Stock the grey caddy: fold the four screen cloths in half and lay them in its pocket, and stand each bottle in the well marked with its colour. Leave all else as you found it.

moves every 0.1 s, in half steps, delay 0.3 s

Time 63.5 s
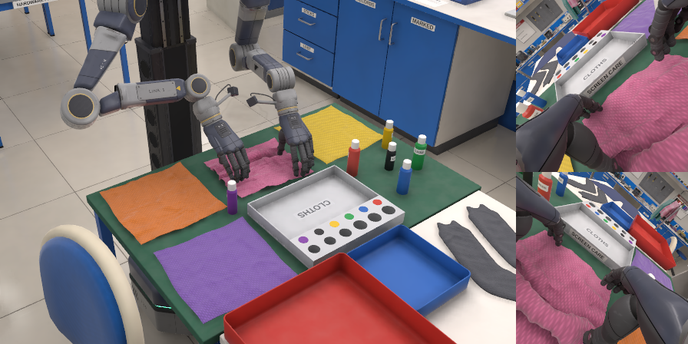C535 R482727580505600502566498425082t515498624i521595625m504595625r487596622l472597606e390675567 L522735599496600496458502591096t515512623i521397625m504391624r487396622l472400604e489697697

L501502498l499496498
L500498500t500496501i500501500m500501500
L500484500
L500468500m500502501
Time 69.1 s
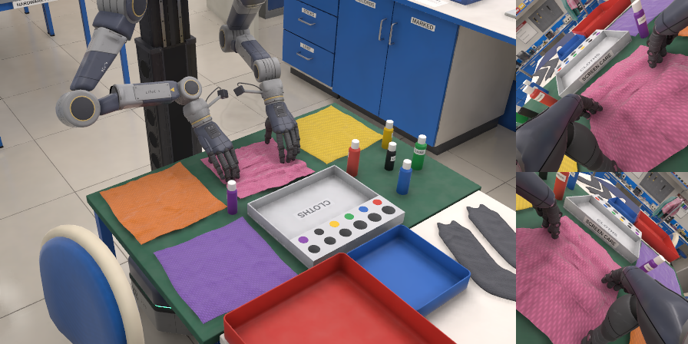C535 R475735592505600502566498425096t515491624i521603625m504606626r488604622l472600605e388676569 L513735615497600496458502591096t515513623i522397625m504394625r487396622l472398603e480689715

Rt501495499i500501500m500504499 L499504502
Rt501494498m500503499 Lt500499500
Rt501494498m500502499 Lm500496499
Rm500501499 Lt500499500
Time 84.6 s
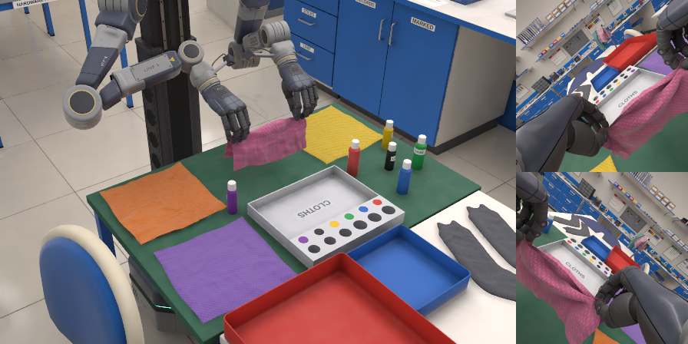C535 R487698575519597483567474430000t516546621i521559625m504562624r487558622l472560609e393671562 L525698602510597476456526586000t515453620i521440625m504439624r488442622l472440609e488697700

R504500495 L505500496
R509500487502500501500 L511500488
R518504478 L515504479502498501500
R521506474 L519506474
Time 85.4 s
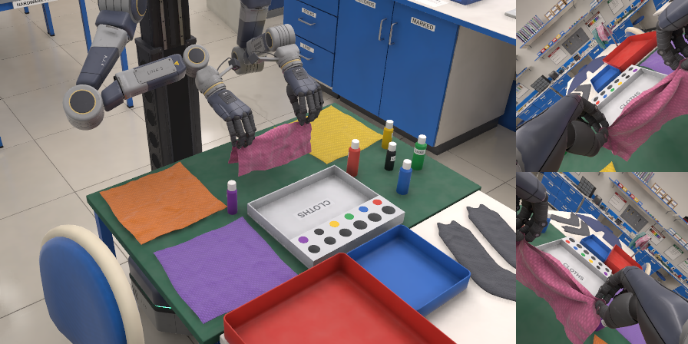C535 R492700568518597484567476430000t516546621i521559625m504562624r487558622l472560609e395670561 L531700595509597478456524586000t515453620i521440625m504439624r488442622l472440609e492699691

R520510472502500501500 L520510472502498501500
R521512474 L520512475502498501500
R520510472502500501500m500499500 L520510475502500501500
R519510474 L519510474
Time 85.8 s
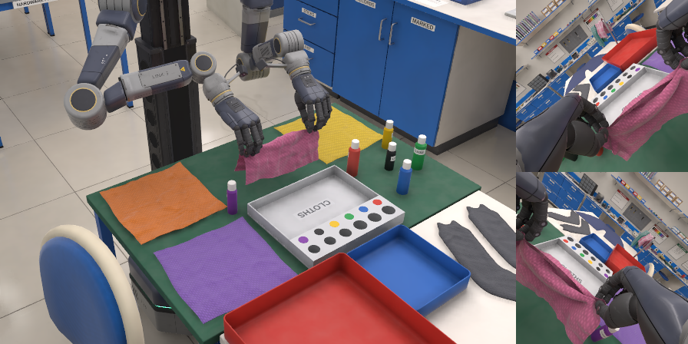C535 R496702562517598486568478430000t516546621i521559625m504562624r487558622l472560609e397669559 L535702590508597479455522586000t515453620i521440625m504439624r488442622l472440609e496700684

R519512474502500501500e511490491 L519512474502500501500
R519514474503500502500 L520514475503500502500
R519514474 L520516475
R520516475502500501500 L520518475502500501500
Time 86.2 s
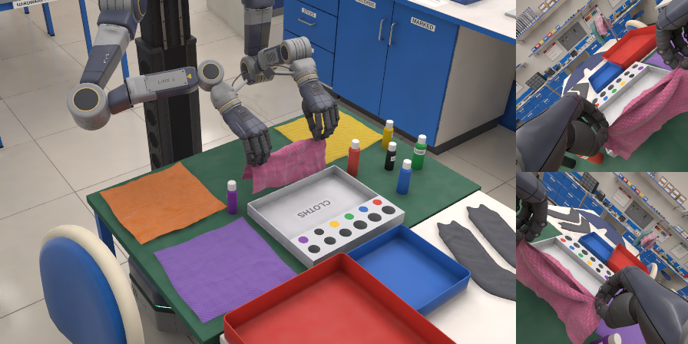C535 R501705556515598487568480430000t516546621i521559625m504562624r487558622l472560609e399668558 L539705583507598481455520587000t515453620i521440625m504439624r488442622l472440609e499700678

R519518474503500502500 L518518476503500502500
R518520476503500502500 L518518476503500502500
R518520476503500502500 L520520475
R519520477e517492493 L519520477503498502500
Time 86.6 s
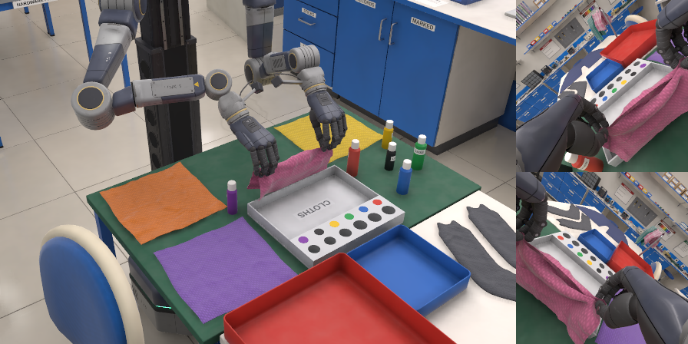C535 R505709550514599490569483429000t516546621i521559625m504562624r487558622l472560609e402667557 L543709578505598483455517587000t515454620i521440625m504439624r488442622l472440609e503700673

R518520478502500501500 L516520477
R516522477503500502500 L516520477503500502500
R516522477505500504500 L515524479505500504500
R515524479505500504500 L515524479505500504500
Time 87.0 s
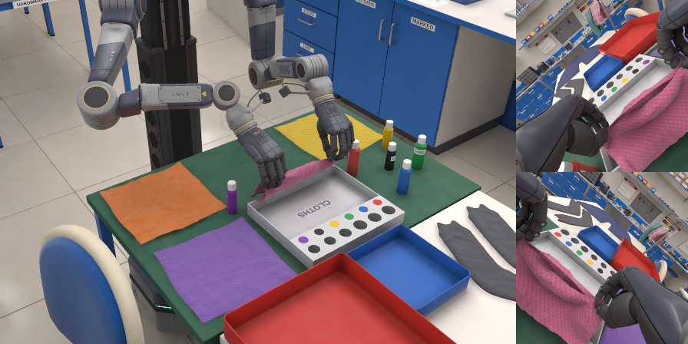C535 R509714544512599492569486429000t516546621i521559625m504562624r487558622l472560609e406666555 L548714572504599486454514587000t515454620i521440625m504439624r488442622l472440609e506698668

R515526479503500502500 L515526479503500502500
R517526480505500504500 L515526479503500502500
R517524480505500504500 L515524479505500504500
R517522480504500501500 L515522479505500504500
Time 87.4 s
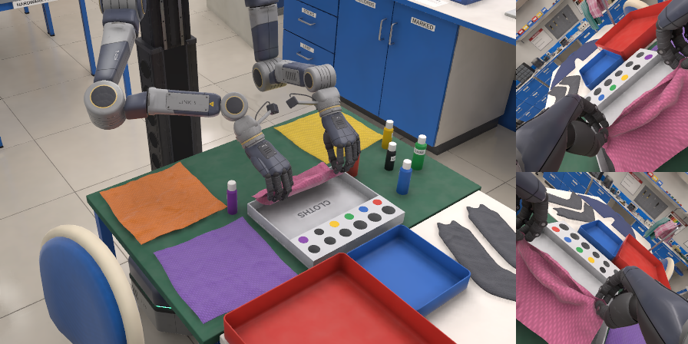C535 R513720539509599496569490429000t516546621i521559625m504562624r487558622l472560609e411665555 L551720567501599489453510588000t515454620i521440625m504439624r488442622l472440609e509697663

R518520478504500501500 L516520477503500502500
R518518476505500504500e532488493 L516518474503500502500
R519516477e535486493 L517516473503500502500
R520514475503500502500 L519516474503500502500
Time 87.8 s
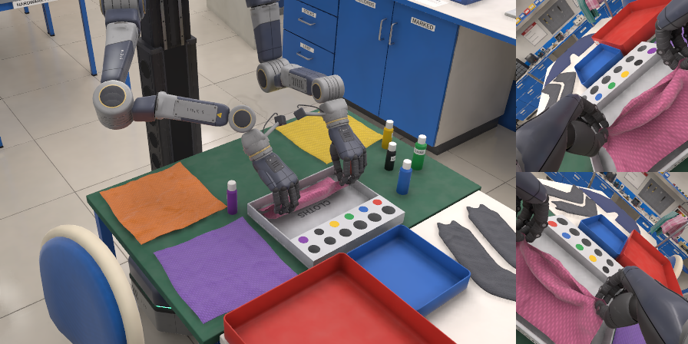C535 R517725534507600500570495428000t516546621i521559625m504562624r487558622l472560609e416665555 L555725562498600493453505588000t515454620i521440625m504439624r488442622l472440609e513695657

R519512477503500502500 L516512477503500502500
R517508480502500501500 L514508481
R512506487502500501500 L509506484502500501500
R507502490 L505504489
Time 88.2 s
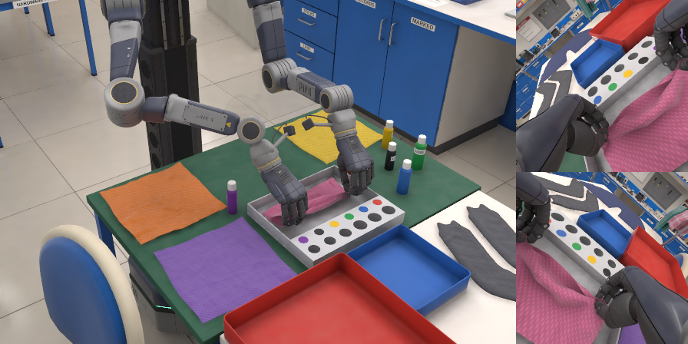C535 R521729529505600503570499428000t516546621i521559625m504562624r487558622l472560609e423662554 L559729556496600496453501588000t515454620i521440625m504439624r488442622l472440609e517692651

L504500495
hold
hold
R499500502
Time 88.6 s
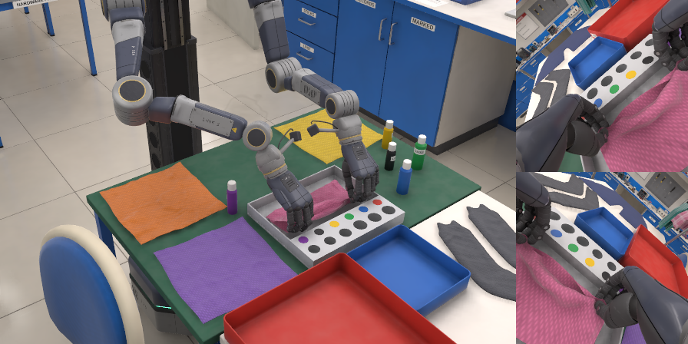C535 R524730526504600504570500428000t516546621i521559625m504562624r487558622l472560609e426662554 L560730553495600497453500588000t515454620i521440625m504439624r488442622l472440609e518690648

hold
Rt501503499 Lt501498500i500505499
Rt500497501i500498500m500502501r500504500l500504500 Lt500504502i500501500m500498501r500496500l500496500
Rt500485503i500507500m500507501r500509500l500509500 Lt500516503i500493500m500492501r500491500l500491500
Rt500477503i500512500m500510501l499513500 Lt500523503i500488500m500489501r500491500l499487500
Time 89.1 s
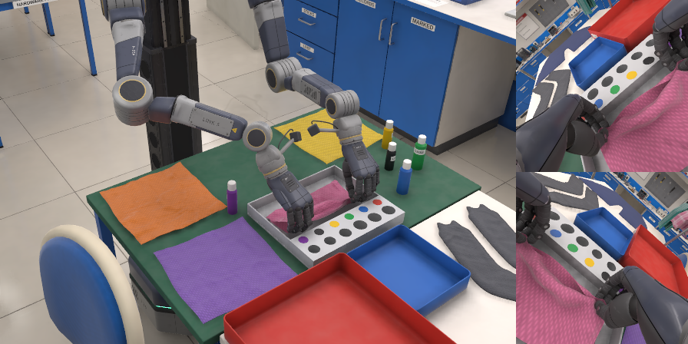C535 R524730526504600504570500428000t516546621i521559625m504562624r487558622l472560609e426662554 L561730553495600497453500588000t515454620i521440625m504439624r488442622l472440609e518690648

Rt500480503i500512501r500510500l501510500 Lt500520502i500488501m500491501r500490500l500490500
Ri500507501m500507501r500508500l501507500 Lm500493501r500493500l501493500
Lm500494501r500495500
Rt500498500m500505501 Lm500494501
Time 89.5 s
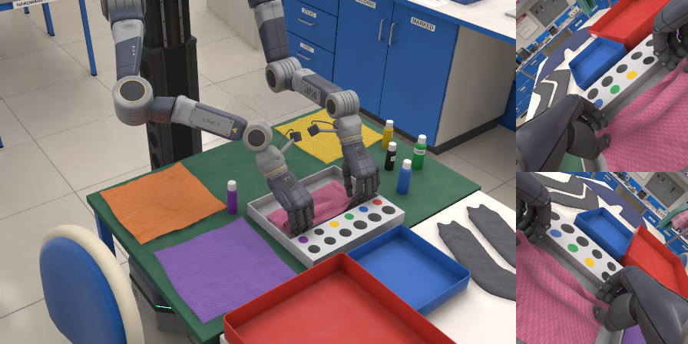C535 R523730526504600504570500428024t516529624i521568625m504568625r487566622l471570610e426662554 L560730553495600497453500588024t515471624i521432625m504433624r488433622l471430609e518690648

hold
Rm501505501
Lm500496501
hold
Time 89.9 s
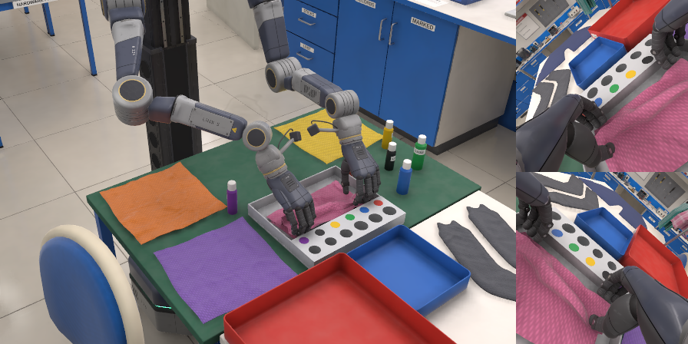C535 R523730526504600504570500428035t515522625i521572626m504571625r487573622l473575610e426662554 L560730553496600497453500588035t515478624i521428626m504429625r488427622l473425609e518690648

Rm500503500
Lm501498501
hold
Rm500501500
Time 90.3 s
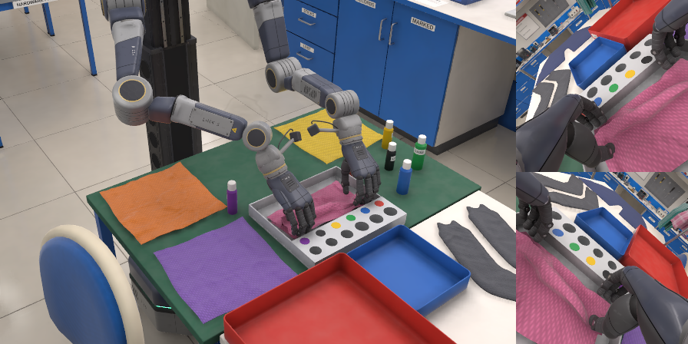C535 R524730526504600504570500428037t515521625i521572626m505574625r487573622l473575610e426662554 L561730553496600497453501588037t515479624i521428626m504426626r488427622l473425609e518690648

hold
R498492503m499500500 L499494502m500501499
R498482503m499499500 L499482502m499501499
R498468503t500493500i500508500m500506500r500507500l500507500 L499466504t500508500i500492500m499494499r500492500l500492500
R496454505t500484500i500516500m500514500r500514500l500516499 L497452508t500516500i500484500m500485500r500486500l500484499
R491446509t500484500i500516500m500514500r500514500e491476486 L494446508t500516500i500485500m500486500r500486500l500485499
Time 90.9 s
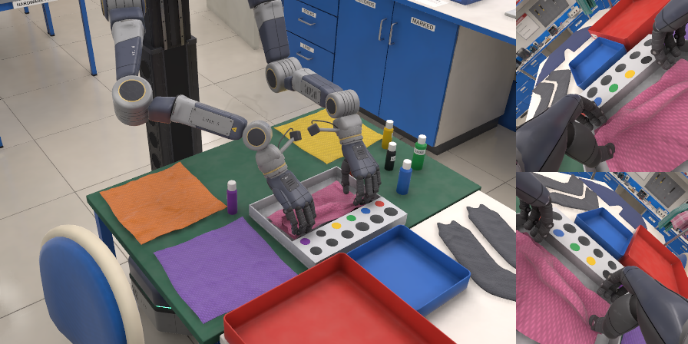C535 R523728526504600504570500428037t515521625i521572626m504574625r487573622l473575610e426661554 L561728553496600497453500588037t515479624i521428626m505426626r488427622l473425609e518690647

R487446511r500510500e486476485 L491448513r500490500
R481452516e481484489 L484452518t500504500
R476454522l500501500e474488491 L476454522498500499500
R473456527498500499500e473490493 L471456526
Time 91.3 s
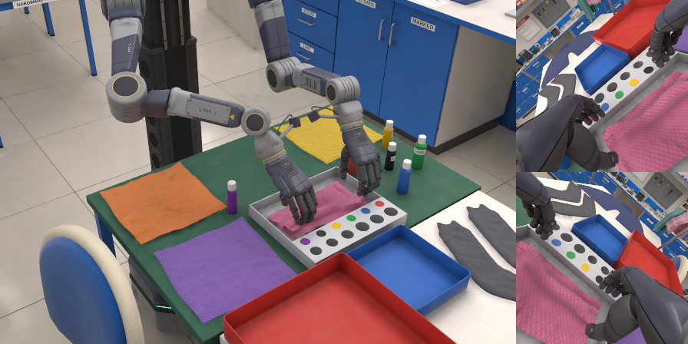C535 R522718527504600503570499428068t515505625i521589626m504588625r487588622l472591609e423657551 L560718554496600497453501588068t515495624i521412626m504411625r488412622l472408608e519689647

R470462528e472492495 L470464528
R472472525 L472472525
R480482520500500500500 L479480519
R488490513 L486488512
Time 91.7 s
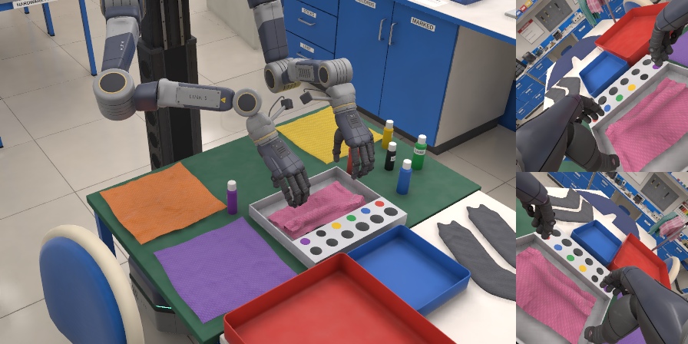C535 R516708532505600502570498428070t515504625i521589626m504589625r487590622l472592608e416655549 L554708559496600496453502588070t515496624i521411626m504411625r488410622l472408608e517691650

R494496508
hold
hold
hold
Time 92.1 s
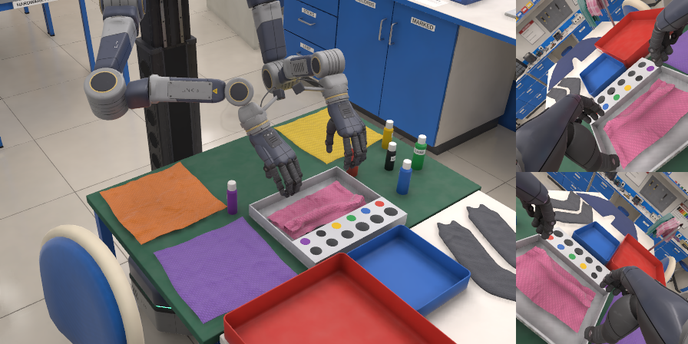C535 R513706535505600502570498428070t515504625i521589626m504589625r487590622l472591608e413655549 L551706562496600496453502588070t515496624i521411626m504411625r488410622l472408608e516692651

B500497500
B500485500
B500471500
B500462500
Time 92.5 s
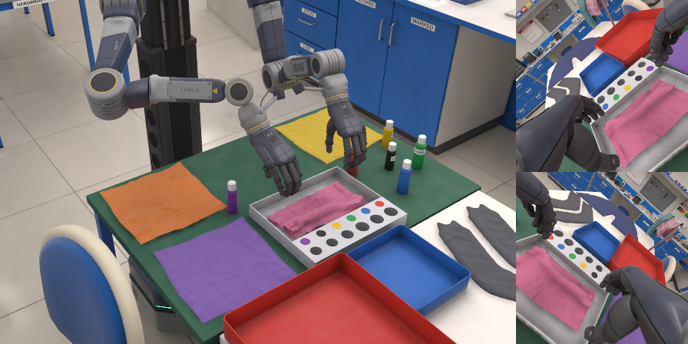C535 R513706535505600502570498428070t515504625i521589626m504589625r487590622l472591608e413655549 L551706562496600496453502588070t515496624i521411626m504411625r488410622l472408608e515692651

B500463500
B500473499
hold
hold
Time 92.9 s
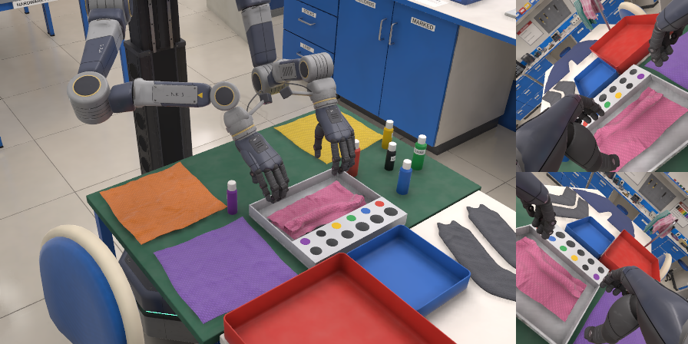C535 R501706526505600503570498428070t515504625i521589626m504589625r487590622l472591608e401655541 L538706553496600496453501588070t515496624i521411626m504411625r488410622l472408608e504692642

R510498510t500498500i500502500m500502500r500502500l500502499 L510500510i500499500m500499500 B500500500
R491500491i500503500m500503500r500503500l500503499 L490500490t500503500i500497500m500497500r500497500l500498499
R466502468501502498500t500498500 L464500467501502498500i500497500
R452506453 L452504451
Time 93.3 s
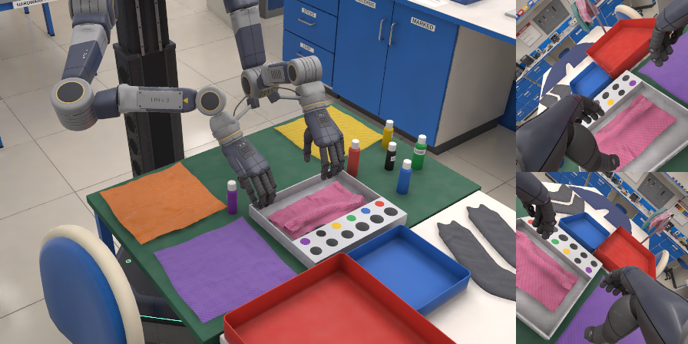C535 R500706525504600502570498428071t515503625i521590626m504590625r487590622l472591608e399655539 L537706552496600496453502588070t515496624i521411626m504411625r488410622l472408608e501692640

R452508451500502500500e464498502 L451510445498502499500
R453510452499502502500e462496502 L452512446
R453512452499502502500e465498504 L456514449499502502500
R452516451499504502500e469500505 L453516449499502502500
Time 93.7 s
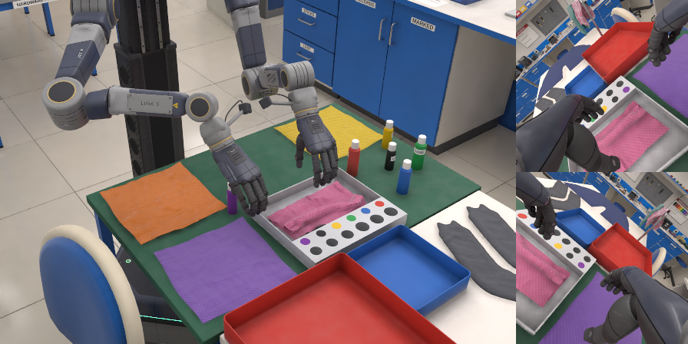C535 R490707516505600503568499427075t515502625i521592626m504592625r487592622l472594607e391655539 L528707542496600496455501589076t515499624i521408626m504408625r488407622l472406607e500690636

R452518451e471502506 L450518447
R452520451e473504507 L450522447498502499500
R451524452497502500500e474504509 L451524448
R452528453e479506509 L453528452499502502500
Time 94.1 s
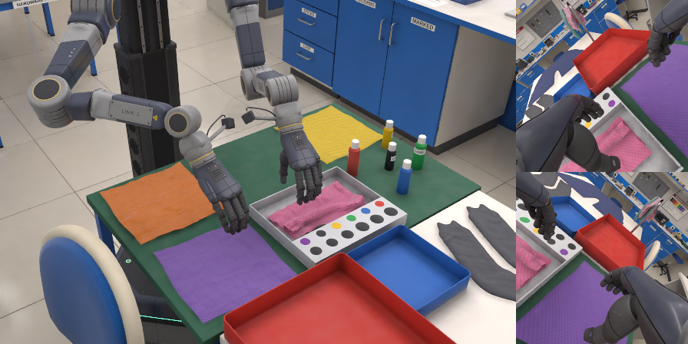C535 R480711504504600502567499426075t515502625i521592626m504592625r487592622l472594607e383655540 L517711530496600496455501590076t515499624i521408626m504408625r488407622l472406607e498687629

R455530456500502500500e484506508 L455530453499502502500
R459530461e488508506 L460530459
R464528467500502500500e491508506 L466526466498502499500
R472522477e497506505 L473520476
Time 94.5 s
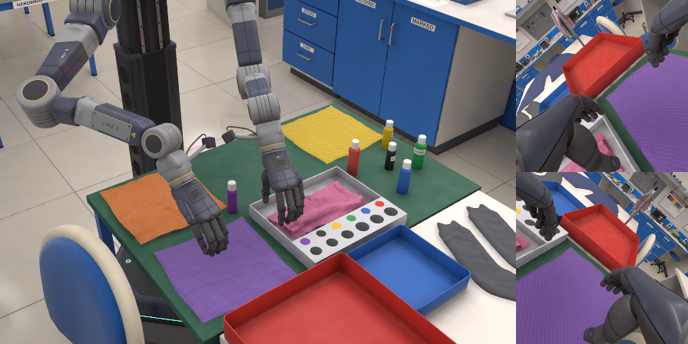C535 R469717493504600502566498425075t515502625i521592626m504592625r487592622l472594607e377656543 L507718518495600496457501590076t515499624i521408626m504408625r488407622l472406607e495682621

R480514486 L482514484
R490506493 L492506494
hold
L500498503
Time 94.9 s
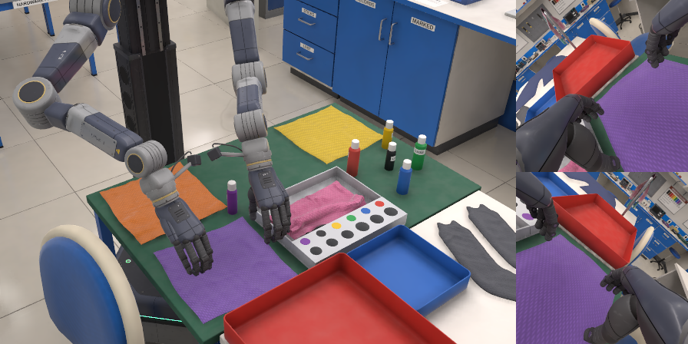C535 R463723487504600502565499424075t515502625i521592626m504592625r487592622l472594607e376658544 L500723511496600496458502591076t515499624i521408626m504408625r488407622l472406607e493678616

hold
hold
hold
R501498506
R503496507
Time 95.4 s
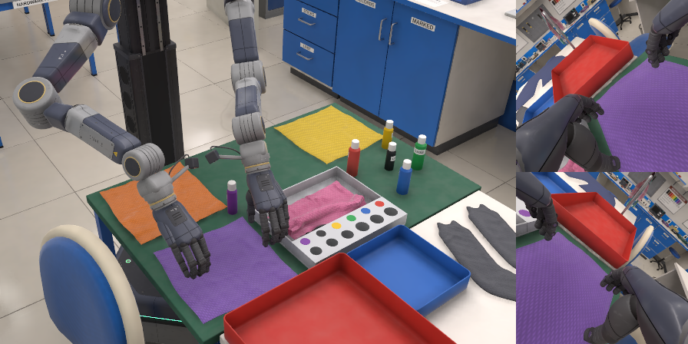C535 R463723487504600502565499424075t515502625i521592626m504592625r487592622l472594607e376658544 L500723511496600496458502591076t515499624i521408626m504408625r488407622l472406607e493678616

hold
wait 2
R498504499 L498502499
R496510495 L498508496
R496514492 L495514494
